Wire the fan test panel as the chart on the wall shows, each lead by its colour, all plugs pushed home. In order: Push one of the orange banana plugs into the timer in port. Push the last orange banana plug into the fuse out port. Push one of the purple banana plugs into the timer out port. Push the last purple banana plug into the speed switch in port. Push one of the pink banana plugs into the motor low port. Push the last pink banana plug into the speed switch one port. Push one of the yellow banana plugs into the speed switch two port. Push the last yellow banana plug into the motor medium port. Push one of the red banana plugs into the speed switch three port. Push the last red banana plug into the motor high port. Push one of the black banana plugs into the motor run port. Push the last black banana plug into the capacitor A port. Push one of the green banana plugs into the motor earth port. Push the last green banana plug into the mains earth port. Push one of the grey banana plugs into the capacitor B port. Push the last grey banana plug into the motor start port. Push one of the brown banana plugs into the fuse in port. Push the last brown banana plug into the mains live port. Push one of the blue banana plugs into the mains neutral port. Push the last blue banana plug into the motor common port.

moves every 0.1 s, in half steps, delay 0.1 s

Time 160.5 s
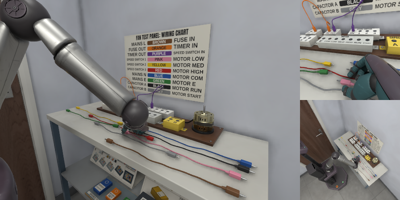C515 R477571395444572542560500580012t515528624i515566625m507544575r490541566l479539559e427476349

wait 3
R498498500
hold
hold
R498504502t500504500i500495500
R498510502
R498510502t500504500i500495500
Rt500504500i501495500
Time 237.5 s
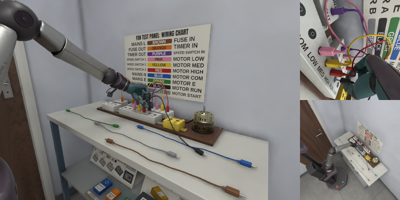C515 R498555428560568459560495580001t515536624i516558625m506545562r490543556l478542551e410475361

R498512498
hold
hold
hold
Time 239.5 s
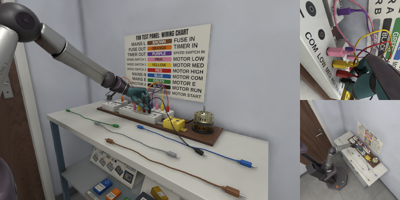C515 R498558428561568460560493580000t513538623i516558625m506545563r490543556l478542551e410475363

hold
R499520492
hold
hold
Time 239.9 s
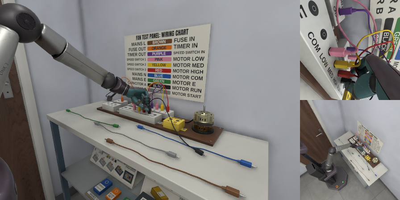C515 R498559428561568460560493580000t513538623i516559625m506546563r490543556l478542551e410476363

R501508494t505525489i505473487r500500501
R500498496t504511495i503486494m500500502r500500503l501498502
R500494498t503496500i500501499m500499506r500496506l501498506
R496490498t502490501i499507500m500499507r500496506l501498507
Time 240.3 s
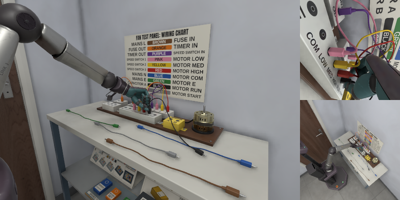C515 R498559428560569459560494580000t514537623i517559625m506546564r490543558l479541553e410476363

R488478499t501490501i498508500m500499506r500498506l500499505
R478460500i498507501m500500504r500501503
R468440501t500498500i499502500m500500505r500500502l500500501
R459428490500502500500r500500501l500500501
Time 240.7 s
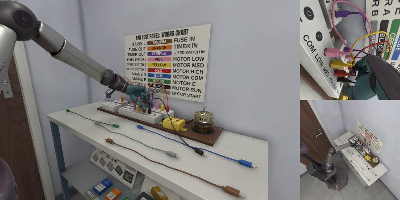C515 R496555428560568459560495580014t515527624i515567625m506544572r490540565l479539559e409474361

R458452448498508500500m500499502r500500501
R470488399496516500500i500499500
R513516369494520499500
R558526360494522499500
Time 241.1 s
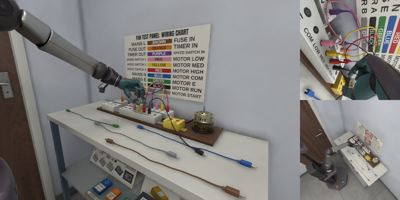C515 R489548419558568455564496577013t515527624i515566625m507543575r490540566l478539560e404469354

R596524366494524499500
R615520373494522499500
R623516378494522499500e550514500
R625514378494522499500e558518501
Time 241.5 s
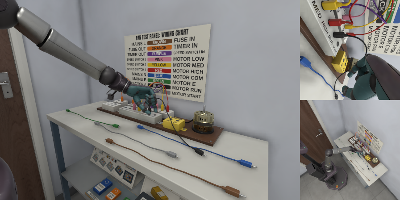C515 R505552396552566445574498567012t515527624i515566625m507543575r490540566l478539560e406469351

R627514378494522498500
R625514378496522498500
R622522382496522498500
R616534387496520498500
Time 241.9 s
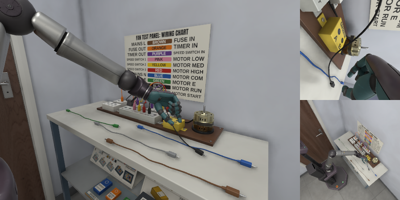C515 R526555376544563437582499557012t515527624i515566625m507543575r490540566l478539560e416472351

R587554417496514498500
R553568448
R522566478
R507558491
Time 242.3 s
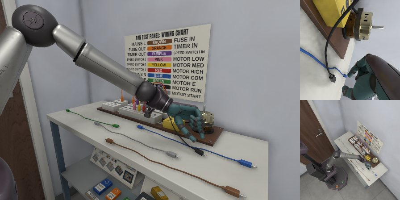C515 R540562363540562432586500550012t515527624i515566625m507543575r490540566l478539560e428479355

R500542498500500500500
R498530500
R498518500
hold
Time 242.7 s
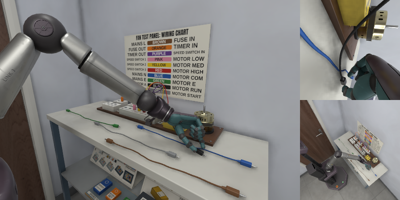C515 R541571362539562432586500550012t515527624i515566625m507543575r490540566l478539560e431483358

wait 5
R498498500
hold
hold
R498502498500496500500t500504500i501496500e502498496
R496506498500492500500e500498496
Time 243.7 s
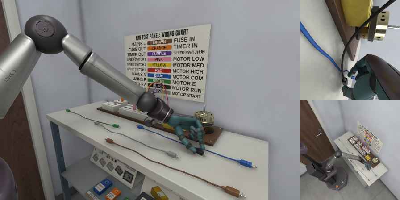C515 R541572362539562432586500550012t515527624i515566625m507543575r490540566l478539560e431484359

Ri500495500e500500498
R496504498t500503500i500496500
R498502498i500496500
Rt500503500i501495500
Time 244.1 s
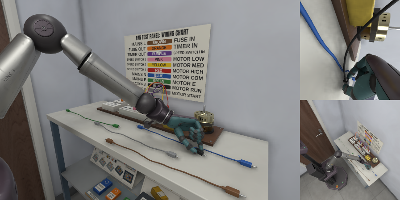C515 R541573362542562433585500553006t515531624i515562625m507543575r490540566l478539560e431483359

Rt500503500i501495500
R498496498t500499500i500499500
R498488500t500504499i500495498m500500499
R496478504t500509497i501491496m500500497r500500497l501500497
